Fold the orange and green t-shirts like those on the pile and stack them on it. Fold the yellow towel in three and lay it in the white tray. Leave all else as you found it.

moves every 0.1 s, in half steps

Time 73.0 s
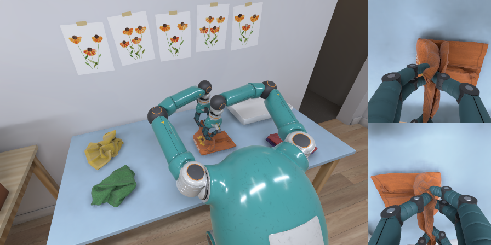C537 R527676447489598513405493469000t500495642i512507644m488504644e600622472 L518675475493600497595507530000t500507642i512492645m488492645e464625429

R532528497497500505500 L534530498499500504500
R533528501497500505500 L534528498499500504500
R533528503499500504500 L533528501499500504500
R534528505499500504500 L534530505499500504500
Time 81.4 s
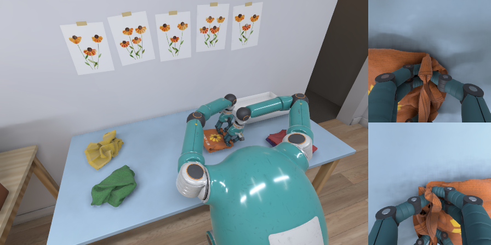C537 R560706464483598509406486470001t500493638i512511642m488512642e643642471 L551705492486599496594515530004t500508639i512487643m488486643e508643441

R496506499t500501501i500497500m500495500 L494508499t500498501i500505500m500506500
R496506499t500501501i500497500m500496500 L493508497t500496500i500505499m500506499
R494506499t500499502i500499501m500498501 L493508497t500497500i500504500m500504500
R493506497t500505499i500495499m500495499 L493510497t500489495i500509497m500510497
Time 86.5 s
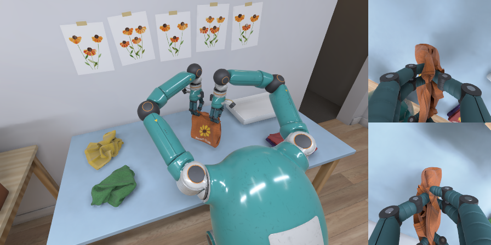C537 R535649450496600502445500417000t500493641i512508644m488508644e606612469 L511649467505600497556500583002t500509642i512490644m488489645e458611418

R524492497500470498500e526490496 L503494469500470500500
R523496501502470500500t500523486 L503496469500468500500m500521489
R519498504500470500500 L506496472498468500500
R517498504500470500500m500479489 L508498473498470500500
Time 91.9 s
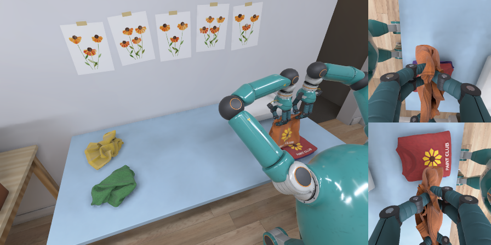C537 R637648449496600499534500406000t500494641i512508644m488508644e709613466 L609648439505600502466500594001t500508642i512491644m488490645e542600402

B489470500
B489471500
B490473500
B491476500
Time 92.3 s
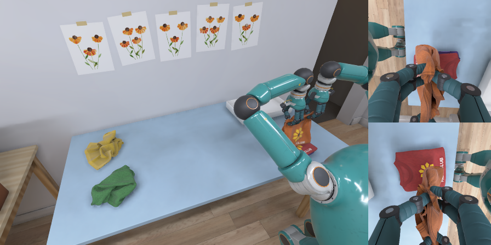C537 R651648449496600499534500406000t500494641i512508644m488508644e723613465 L623648439505600502466500594001t500508642i512491644m488490645e555600401

B492479500
B493481500
B494484500
B495487500
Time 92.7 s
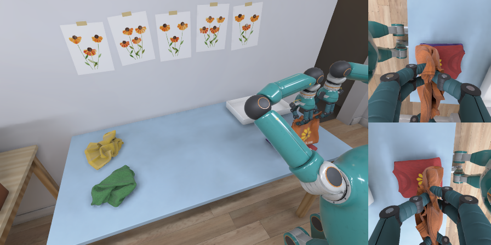C537 R659648449496600499534500406000t500494641i512508644m488508644e732613465 L631648438505600502466500594001t500508642i512491644m488490645e565600401

B496489500
B498492500
B499496500
hold
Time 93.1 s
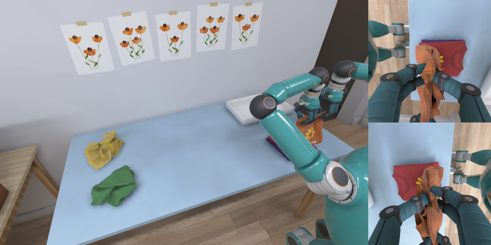C537 R664648448496600499534500406000t500494641i512508644m488508644e736613465 L635648438505600502466500594001t500508642i512491644m488490645e568600401

hold
hold
Lt500476485
hold
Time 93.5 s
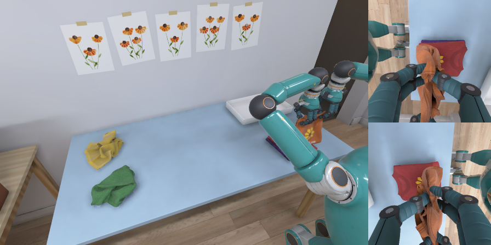C537 R664648448496600499534500406000t500494641i512508644m488508644e735613465 L635648438505600502466500594001t500508642i512491644m488490645e568600401

hold
hold
hold
hold
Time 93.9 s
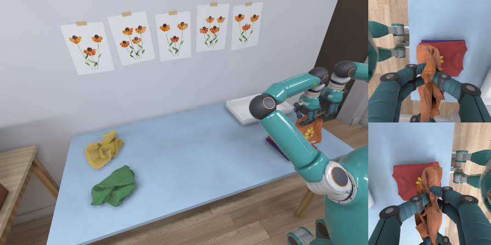C537 R664648448496600499534500406000t500494641i512508644m488508644e735613465 L635648438505600502466500594001t500508642i512491644m488490645e568600401

R503502493 L503502493
R507504486500498500500 L507504484500498500500e497508505
R512508479 L510506473e495512507
R513510475500496500500 L513510468500496500500e497506503
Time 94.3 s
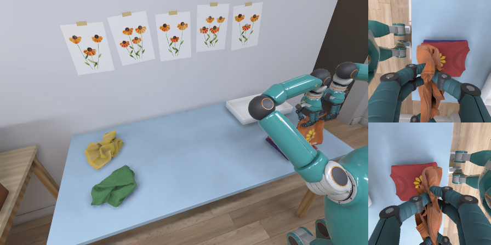C537 R665649446496600499535500406000t500494641i512508644m488508644e737613465 L637649435505600502465499594001t500508642i512491644m488490645e568602402

R513514475500496500500 L515514466
R513518477498496500500 L513516468498496500500
R507524486498494500500 L508522482496494499500
R502528500498494498500 L502530498
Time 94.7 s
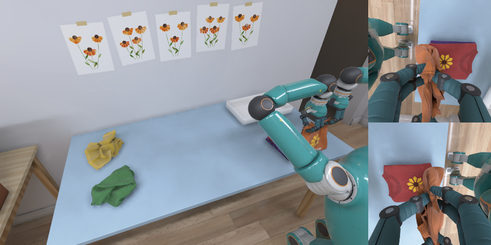C537 R667653441495600498538500408000t500494641i512508644m488508644e738615465 L639653429505600502461500592001t500508642i512491644m488490645e567602402

R495528513496498499500 L493530514496498499500
R489526525496500499500 L489526523496500499500
R488526529496500499500 L488524527495500497500
R488526529493500497500 L488524529495500497500
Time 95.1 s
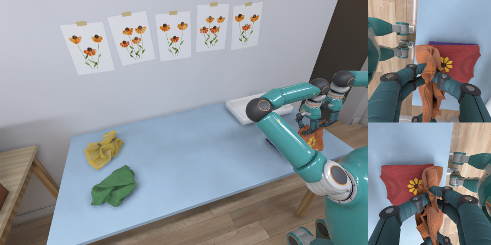C537 R666659445496600495539497408000t500494641i512508644m488508644e738619467 L638659433506600498461504592001t500508642i512491644m488490645e566606404

R488524527493500497500 L488526529493500497500
R488524529493500497500 L488524529493500497500
R488524529493500497500e495514505 L486524528494500499500
R486524530494500499500 L486524528494500499500
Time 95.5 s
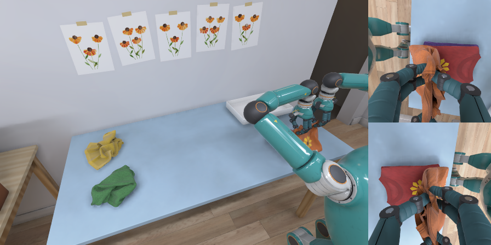C537 R663665451498599489539490408000t500494641i512508644m488508644e736624469 L635665439508599493461509592001t500508642i512491644m488490645e566611407

R486522530496500499500 L486524530495500497500
R488524529496500499500 L488524529495498497500i500521489
R488524529496500499500 L488524529494498499500e505510511
R488524529495500497500 L488524529494500499500
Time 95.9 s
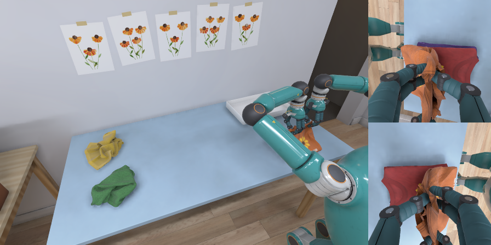C537 R660669457499599485539487409000t500494641i512508644m488508644e734628470 L632669445509599489461514591001t500508642i512491644m488490645e566615410

R488524527495500497500 L488524527496500499500
R488526527494500499500 L488526527496500499500
R490526527494500499500 L488526527493500497500
R490526527493500497500 L488526527493500497500
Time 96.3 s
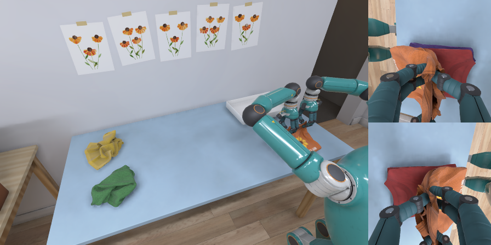C537 R658675464501598480539481410000t500494641i512508644m488508645e731632471 L630675452510598484461519590001t500508642i512491644m488490645e567619413

R489528525493500497500 L489528525495500497500
R489528525496500499500 L489528525496500499500
R489528525496500499500 L489528525494500499500
R489528525493500497500e482512502 L489528525493500497500
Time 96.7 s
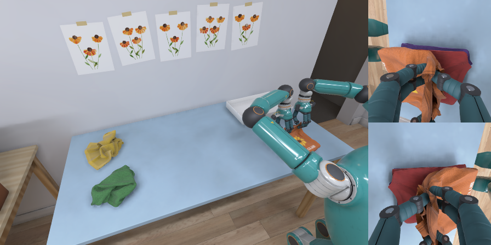C537 R655682469502597476538477411000t500494641i512508644m488508645e727636472 L627681457512597479462524589001t500508642i512491644m488490645e568623416

R489528525493500497500e484508502 L489530525493500497500
R489528525493500497500e482514502 L489530525493500497500e506516509
R489530523493500497500 L489530523493500497500e511514514
R489528525494500499500 L491526525493500497500e513512513
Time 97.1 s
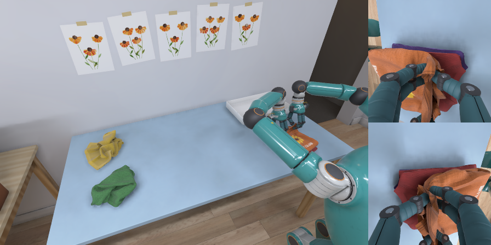C537 R653688475504595470538471412000t500494641i512508644m488509645e722639473 L625688463514596474462529588000t500508642i512491645m488489645e570627420

R491532525494500499500 L489530523494500499500
R491528525496500499500 L489528525496500499500
R492522520498500498500 L490524521496498499500
R493516514498500498500 L495516513
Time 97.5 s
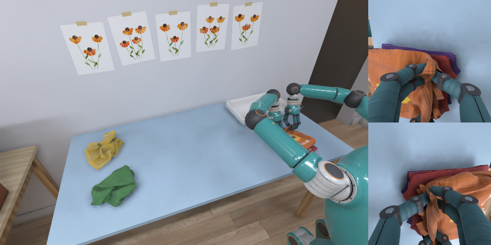C537 R651694479505594466538467413000t500494641i512508644m488509645e718643473 L623694467515594470462534586001t500508642i512491645m488489645e574632423

R495510507 L497508507
R499504504 L499506504500500500500
hold
hold
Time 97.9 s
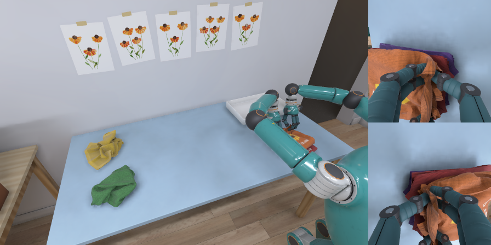C537 R651695480505594465538466414000t500494641i512508644m488509645e717644473 L623694468516594469462534586001t500508642i512491644m488489645e574632423

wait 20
L498502500t500476486i500520490
R498500502t500515492i500486494m500485493 Lt500484491i500514493m500515493
R498498502t500498500i500501499m500500499 L498498502t500501500i500500499m500501499
R499496504t500489504i500508502m500507502 L499496504t500510504i500492502m500494502
R497492507t500480504i500517502m500516502 L499494506t500518503i500484502m500486501
R495490507t500486503i500512502m500511502 L497492507t500513503i500489502m500490502
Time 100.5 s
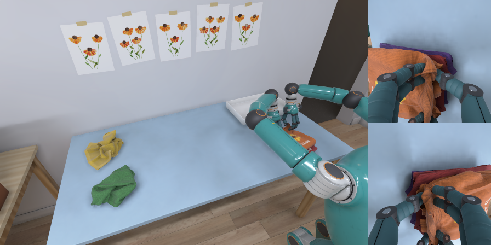C537 R650694481505594466537466414015t500483645i512515646m488515646e716643473 L622694469515594470462534586016t500517645i512484646m488484646e574632424

R494490510t500487501i500512501m500514501 L496492509t500513501i500488501m500484501
R493492514i500507500m500508500 L493492516t500507500m500491500
R492496518 L492494520m500495500
R491498523 L491498523m500500499
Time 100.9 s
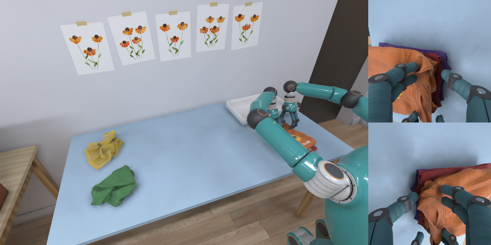C537 R649692484505594466537466414039t500471646i512527647m488528647e713643472 L621692472515594470462534586040t500529646i512473647m488471647e576632425

R489500525 L489500525m500501500
R488500527 L488500527
R488500527 L488502527
R488502527 L488502527
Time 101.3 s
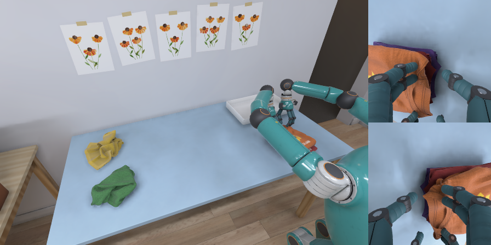C537 R646692490505594466538466414040t500471646i512528646m488528647e706643471 L618692478516594470462534586041t500529645i512472647m488472647e581634427

R490502527 L488502527
R490500527 L490500527
R487496525500500500500 L489496525
R489490523 L489490523
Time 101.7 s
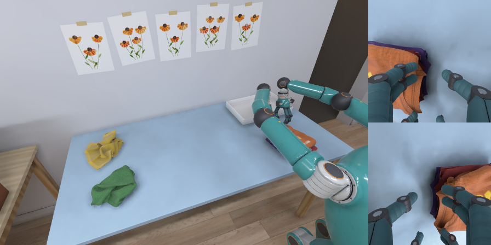C537 R644692496505594465537466414040t500471646i512528646m488528647e697642468 L616692484516594469462534586041t500530645i512472647m488472647e586635430

R492480518 L492478518
R495468513 L495468515
R495458507 L496458509
R498456502e437478457 L499456504
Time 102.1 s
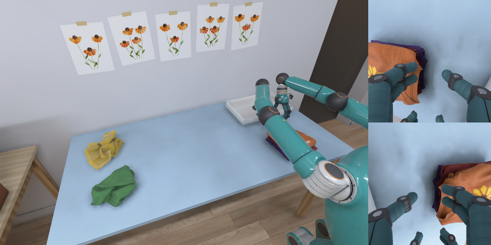C537 R643685499505594465537466414040t500470646i512528646m488528647e688639463 L614685487516594470462534586041t500530645i512472647m488472647e592634432

R500466500e444482461 L500464500
R499480496e478488483 L500478498
R502484498e500492498 L502486500
R502486498 L502488500
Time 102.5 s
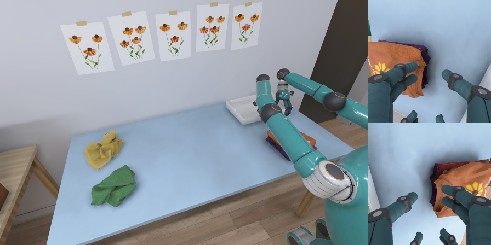C537 R642679499505594466538466414040t500470646i512528646m488528647e681635458 L614679487516594470462534586041t500530645i512472647m488472647e593631432

R502488498 L500486498
R501490496e510494506 L500486498
R503492495498500498500 L502488500
R501488496 L502488500
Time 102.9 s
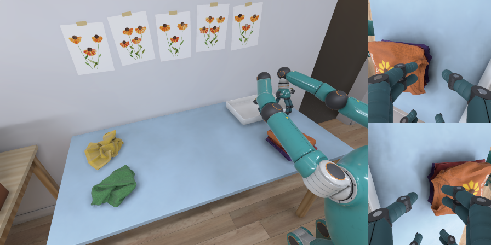C537 R643677498506594465537466414040t500470646i512528646m488528647e683634459 L615676487516594470462534586041t500530645i512472647m488472647e594629431

R500482498500500500500 L502486498
R500476498 L501480496
R502484498 L501482496
Re485494489 Le502496500
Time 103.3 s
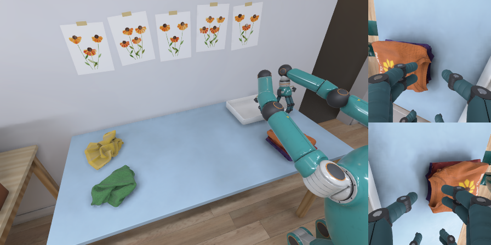C537 R643673498506594465537466414040t500470646i512528646m488528647e684631459 L615672486515594470462534586041t500530645i512472647m488472647e594627431

L500500500
hold
Ri500501500
R504500501500502500500e528492516 L498498498500502500500
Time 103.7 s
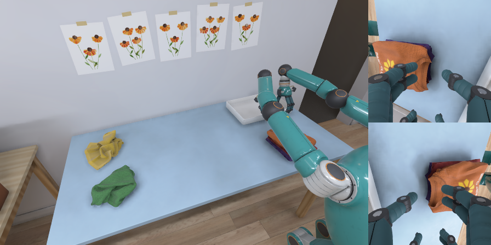C537 R643673498506594465537466414040t500470646i512528646m488528647e682632458 L615672486515594470462534586041t500530645i512472647m488472647e594627431

R511500495502506498500e571474533 L494498493500502502500
R516498490504506499500e583472539 L491498490502502502500
R520498487504508499500 L489496488504502501500i500499500m500499500
R527494484506514499500 L483492481504504501500
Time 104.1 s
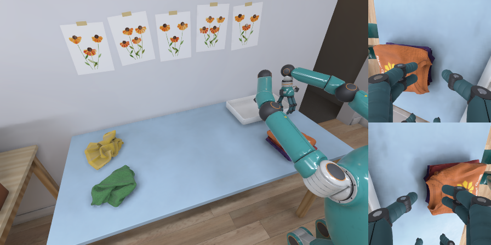C537 R646673496505594467533467411041t500470646i512528646m488528647e697627465 L613672484514595471463532587041t500530645i512472647m488472647e589626429

R540492477508518498500 L477490472507506503500t500501500
R551490472508522500500t500499500i500501500m500501500 L474490465509508502500
R555492469508524498500 L473490461509508502500
R556492467510524498500t500499500i500501500m500501500 L471490462509508504500t500501500i500499500m500499500
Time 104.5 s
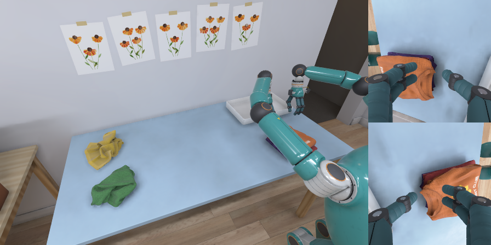C537 R655671492502596472520473406041t500470646i512529647m488529647e719621468 L608670478511596475467527591042t500530645i512471647m488471647e576622422

R556492467510524498500e587472493 L469490462509508504500
R556492469508524498500t500499500i500501500m500501500 L469488464509508502500t500501500i500499500m500499500
R556492469507524496500 L469488464509508502500
R556492469509524496500t500498500i500502500m500502500 L471490462509508502500t500501500i500498500m500499500
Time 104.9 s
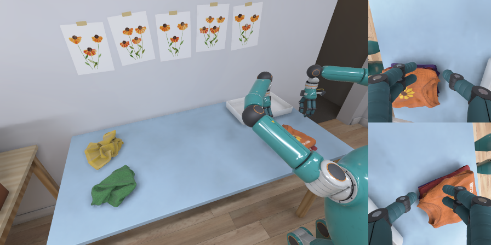C537 R669669484499598480499480402043t500469646i512530647m488530647e738616466 L601668469507598483473518595044t500531645i512470647m488470647e565619412

R556492469509524496500t500499500i500501500m500501500 L468490460509508504500i500499500
R556492469510524498500t500499500i500501500m500502500 L468490460509508504500t500501500i500498500m500498500
R556492469510524498500m500501500e567486470 L469490462509508502500i500499500m500499500
R557492471509526496500t500499500i500501500m500501500e560484468 L469488464509508502500t500502500i500499500m500499500
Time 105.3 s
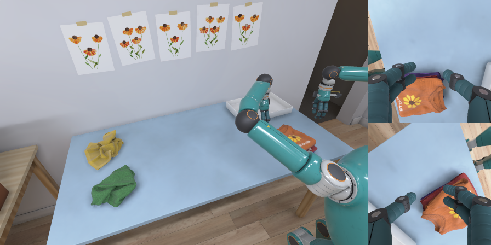C537 R681667477498599489480489403046t500468646i512531647m488531647e754613460 L594666461504599490479511597046t500532645i512469647m488469647e556618402

R555492471509526496500 L471488463509508504500t500501500
R555492469510524498500t500498500i500502500m500501500 L471490462509508504500t500502500i500499500m500498500
R556492469510524498500 L469490462509508504500t500501500
R548492475507520496500 L472490467507506503500m500499500
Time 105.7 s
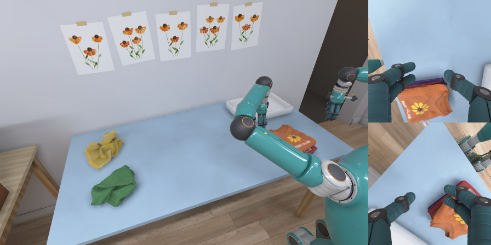C537 R694666470499600497461497408048t500467646i512532646m488532647e767612453 L587663453501600497484503599049t500534645i512468647m488468647e549617391

R536494479505516497500 L480494476504504501500
R522498489502510498500 L489498486502504502500
hold
R500500500500500500500
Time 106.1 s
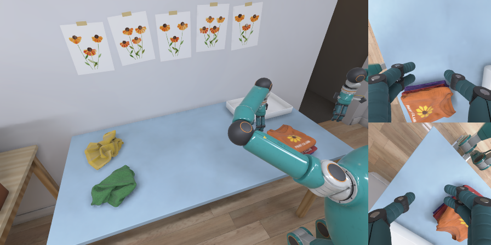C537 R699665467500600500454500411049t500466646i512533646m488532647e771613450 L584662449500600500487500599049t500534645i512468647m488467647e547617386

hold
hold
hold
B500502500
B501505500
